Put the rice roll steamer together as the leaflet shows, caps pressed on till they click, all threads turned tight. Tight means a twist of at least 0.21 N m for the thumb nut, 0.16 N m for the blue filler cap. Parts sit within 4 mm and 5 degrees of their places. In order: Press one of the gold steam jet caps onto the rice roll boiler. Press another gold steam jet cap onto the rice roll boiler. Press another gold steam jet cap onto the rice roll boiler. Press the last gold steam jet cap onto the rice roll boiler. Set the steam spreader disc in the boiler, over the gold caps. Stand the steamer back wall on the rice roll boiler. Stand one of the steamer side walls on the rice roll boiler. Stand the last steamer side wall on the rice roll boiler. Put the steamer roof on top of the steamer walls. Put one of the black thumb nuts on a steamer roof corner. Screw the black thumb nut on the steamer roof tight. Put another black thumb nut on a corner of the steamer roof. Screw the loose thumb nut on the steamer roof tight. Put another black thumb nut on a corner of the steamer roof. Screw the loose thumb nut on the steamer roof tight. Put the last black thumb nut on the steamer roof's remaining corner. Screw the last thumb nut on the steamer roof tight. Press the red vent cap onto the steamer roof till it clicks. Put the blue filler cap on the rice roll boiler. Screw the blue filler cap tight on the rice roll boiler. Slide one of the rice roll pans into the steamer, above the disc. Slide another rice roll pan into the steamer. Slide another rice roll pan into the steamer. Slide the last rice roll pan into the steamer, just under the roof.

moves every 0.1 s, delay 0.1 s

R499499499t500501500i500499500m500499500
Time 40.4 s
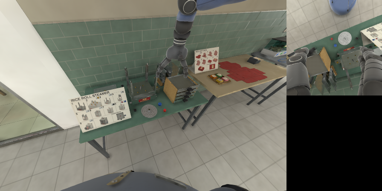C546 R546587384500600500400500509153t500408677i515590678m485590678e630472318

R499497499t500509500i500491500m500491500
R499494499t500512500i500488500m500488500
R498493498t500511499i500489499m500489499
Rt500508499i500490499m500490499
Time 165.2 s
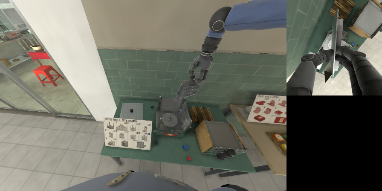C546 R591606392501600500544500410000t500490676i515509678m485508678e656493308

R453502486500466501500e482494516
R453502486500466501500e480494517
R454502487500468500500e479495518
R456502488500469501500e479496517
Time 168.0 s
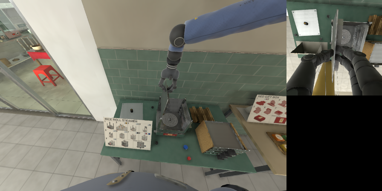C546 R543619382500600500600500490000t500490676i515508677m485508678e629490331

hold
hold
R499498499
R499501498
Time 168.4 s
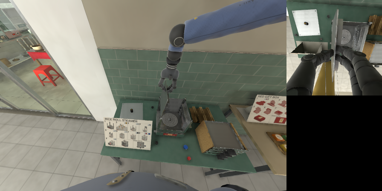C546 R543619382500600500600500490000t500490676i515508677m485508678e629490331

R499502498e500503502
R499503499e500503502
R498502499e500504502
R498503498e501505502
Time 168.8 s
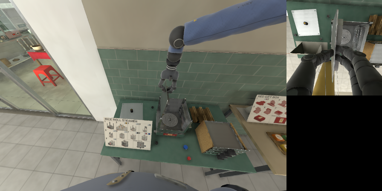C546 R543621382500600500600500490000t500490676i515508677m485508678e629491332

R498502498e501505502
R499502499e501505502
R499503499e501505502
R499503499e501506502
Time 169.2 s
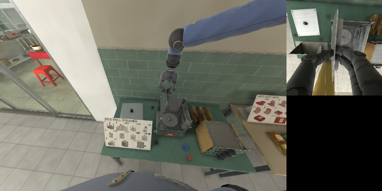C546 R543623382500600500600500490000t500490676i515508677m485508678e629492333

R499502498e501505502
Re501503501
hold
hold
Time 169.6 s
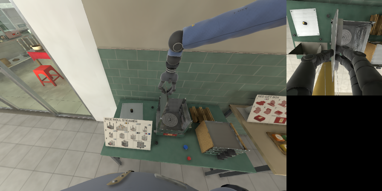C546 R543625382500600500600500490000t500489676i515508677m485508678e629493333

R497506499
R496516499
R494527499
R493534500e495523515
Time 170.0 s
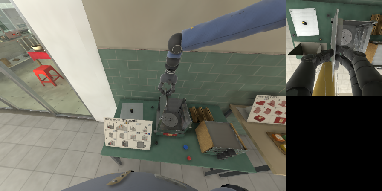C546 R543629382500600500600500490000t500489676i515508677m485508678e628495335

R493543499e494529517
R494550498e494534518
R496553498500500501500e494537518
R497550498e495536516
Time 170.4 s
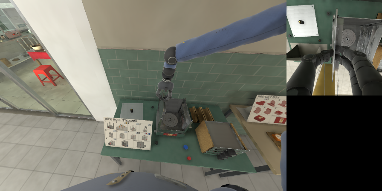C546 R540647383500600500600500490000t500489676i515508677m485508677e625506342

R498543498e498533512
R499536497e499529509
R498525497e500522506
R498518497e499517505
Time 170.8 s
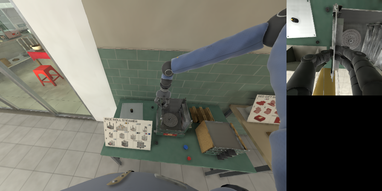C546 R540667382500600500600500490000t500489676i515508677m485508677e622519348

R499513497e500513503
R499510497e501511502
R499508497e500510502
R499506497
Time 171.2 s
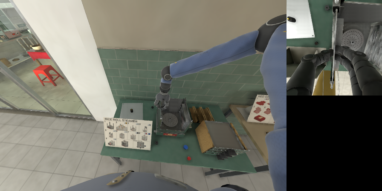C546 R540674382500600500600500490000t500489676i515508677m485508677e621524350

R499503497
hold
hold
R498500498t500514494i500489496m500488495
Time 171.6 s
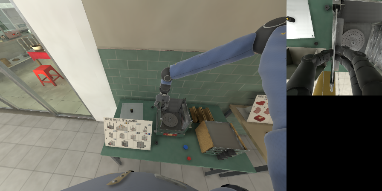C546 R540676383500600500600500490000t500489676i515508677m485508677e621525350

R498498499t500500501i500499500m500499500
Rt500499500i500501500m500501500
Rt500498499i500503499m500503499
Rt500497499i500503499m500503499
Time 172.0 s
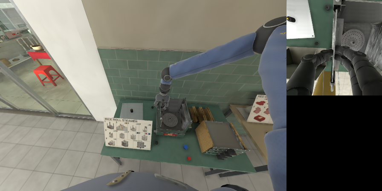C546 R540675383500600500600500490000t500487677i515510678m485510678e621525350

Rt500492500i500509500m500509500
R499498499t500490501i500510501m500510501
Rt500493501
Rt500497500
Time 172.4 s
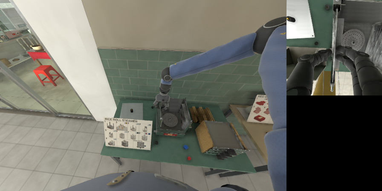C546 R540676383500600500600500490015t500480676i515517677m485517678e621525350

R499498499t500498500i500504500m500503500
R499490499t500490500i500511500m500511500
R498481499t500489500i500511500m500511500
R494472501500503499500
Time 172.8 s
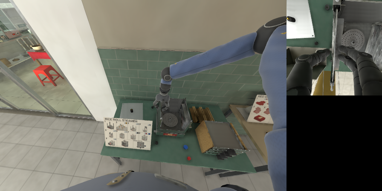C546 R540674383500600500600500490027t500474677i515524678m485524678e622524350

R488468504500507499500
R475474511500512499500e482489506
R462485518500517500500e469499514
R452497522499520500500
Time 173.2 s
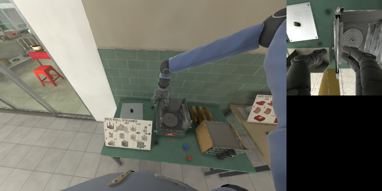C546 R534663385500600501598500481044t500466677i515532678m485532678e618518350

R451505524500521500500
R453514522500521500500
R456522520501521500500
R458528519501521500500
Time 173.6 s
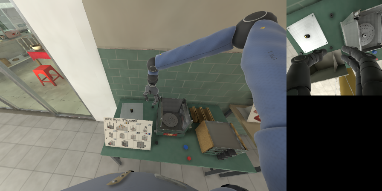C546 R515665395500600499588500452044t500466677i515532678m485532678e602524358

R460531518501520500500e459534516
R460533518501520500500
R460534518502520500500
R460534518502520500500
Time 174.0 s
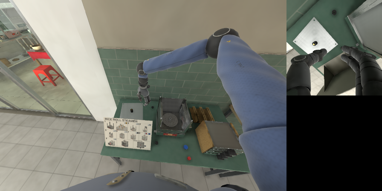C546 R498678403500600499570499428044t500466677i515532678m485532678e584538365

R461534518501520500500
R461534518501520500500
R461534518501520500500
R461535518502520500500
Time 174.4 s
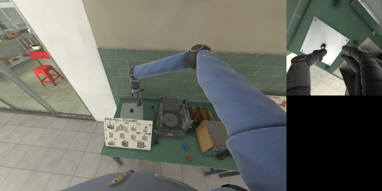C546 R482693411500600499546499411044t500466677i515532678m485532678e567555368

R464537517502521500500
R473540512502520500500
R483542508502519500500
R492540504502514500500
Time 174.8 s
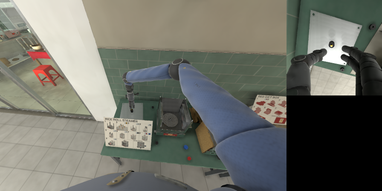C546 R468708418500600499517499402044t500466677i515532678m485532678e550572366

R498535501501509500500e484528493
R500526499501504500500
R501517500
R500508499
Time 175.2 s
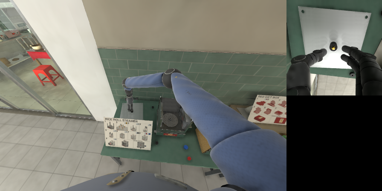C546 R466723419500600499502499400044t500466677i515532678m485532678e543583364

R500502499501500500500
hold
hold
hold
